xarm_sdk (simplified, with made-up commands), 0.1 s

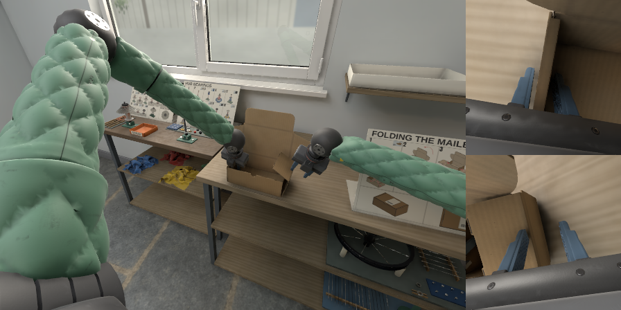R 812 224 854, 33 37 -87, 16 -93 -33, 45. L 773 501 781, 38 22 -90, 15 -97 -17, 27. Base. Camera 134 56 1327, 69 50 -52, 58 -81 0
right.set_servo_cartesian([812.0, 223.8, 854.2, -159.0, -21.4, 1.5])
right.set_gripper_position(348)
left.set_servo_cartesian([773.1, 501.4, 781.5, -169.1, -23.4, 4.2])
left.set_gripper_position(207)
base.move(0.0, 0.0, 0.0)

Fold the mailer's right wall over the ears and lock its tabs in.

right.set_servo_cartesian([806.1, 254.0, 854.0, -156.3, -23.2, 0.0])
right.set_gripper_position(349)
left.set_servo_cartesian([773.7, 503.0, 775.1, -168.8, -24.5, 4.3])
